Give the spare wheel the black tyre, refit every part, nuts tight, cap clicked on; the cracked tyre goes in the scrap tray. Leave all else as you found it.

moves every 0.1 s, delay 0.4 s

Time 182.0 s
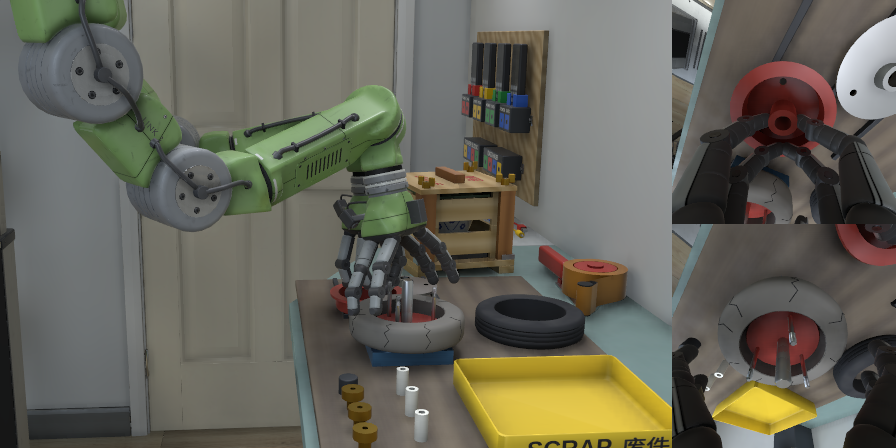C513 R528591523520597484564500577126t518405632i518594634m482594634r482405633e456545486 L519599563507599490582500558023t518518646i518479646m482494645r482504645e438545563

L499499498
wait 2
R498506499t500500501i500498501m500498501r500501500 L499500499t500479491i500529488m500526485r500473484
R498512499t500504504i500494504m500494504r500505503 L499501499t500490497i500514496m500513494r500487494
R498514499t500505504 Lt500501500i500500501m500500501r500499500
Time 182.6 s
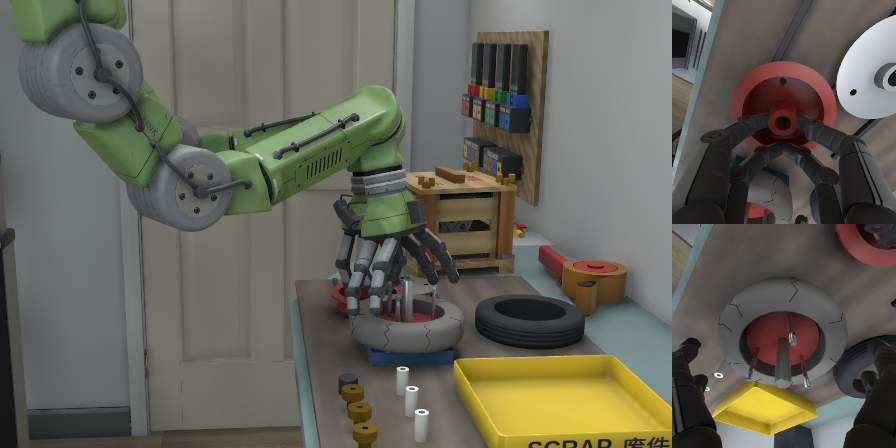C513 R528591523520597484564500577126t518405632i518594634m482594634r482405633e456545486 L519599562507599490582500558023t518518646i518479646m482494645r482504645e438545563

R498512499t500507505i500495504m500495504r500505504 L499500499t500501500i500499500m500499500r500501500
R499510500t500506504i500495503m500496503r500506504 L499499500t500502499i500499499m500499499r500501499
R499507500t500505503i500495503m500496503r500506504 L499497500t500502500i500498499m500499499r500501499
R499503500t500504503i500495503m500495503r500506504 L499489500t500503500i500497500m500497500r500503500
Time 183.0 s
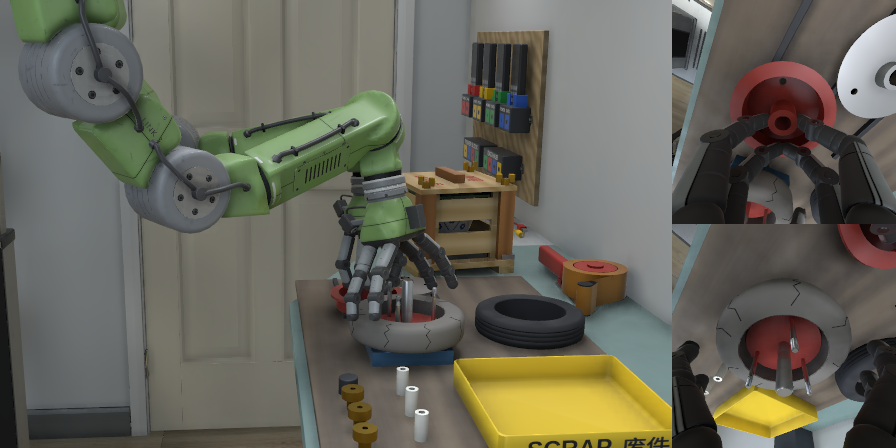C513 R528594523520597484564500577126t518406634i518592635m482592635r482407634e456546485 L519599562507599490582500558024t518518646i518478646m482494645r482504646e438545563

R499501499t500503502i500501499m500499500r500502501 L499480499t500509500i500491500m500485500r500515500
Rt500499499i500501500m500498501 L499473499t500510500i500490500m500480501r500522501e504496500
Rt500511504i500481508m500480508r500521508 L500471499t500507500i500493500r500519501e506496500
Rt500524508i500458511m500458511r500541511 L500477499t500501500i500499500
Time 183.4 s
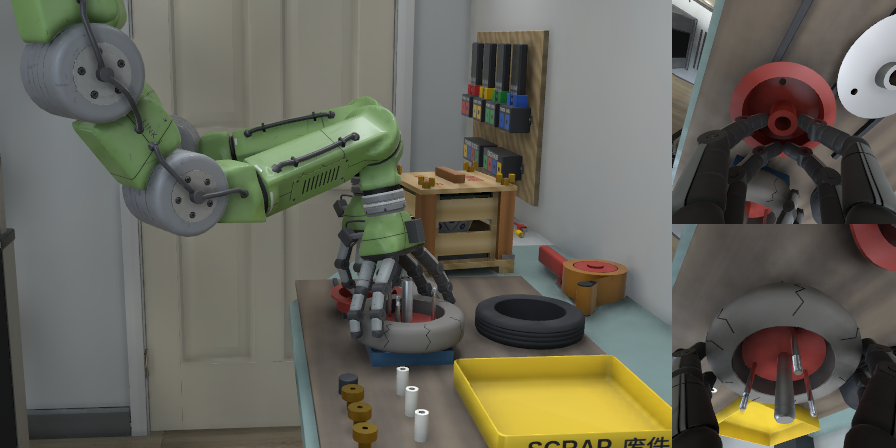C513 R527598523520597484564500577126t518414639i518586639m482586639r482413639e455547485 L519599562506599490582500558029t518521646i518476646m482491646r482506646e438545563

Rt500534509i500445509m500442509r500557509 L500485499i500502500m500496500r500505500
Rt500534509i500449509m500444509r500557509 L499493499i500503500
hold
Rr500557509
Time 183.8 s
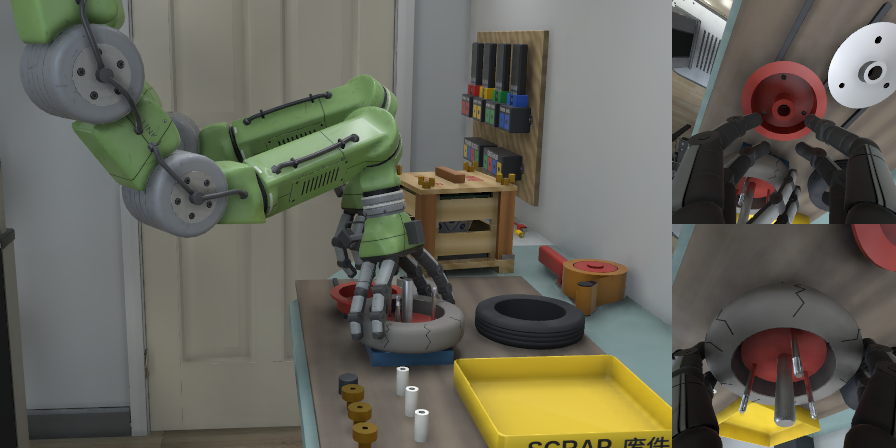C513 R527599523520597484564500577126t518417640i518585640m482585640r482415640e455547485 L518589562507599490582500558048t518531646i518467647m482474646r482525647e439543563

Li500501500
Lm500499500r500501500
Lt500511502i500490502m500488502r500511502
Lt500536500i500465500m500464500r500536500
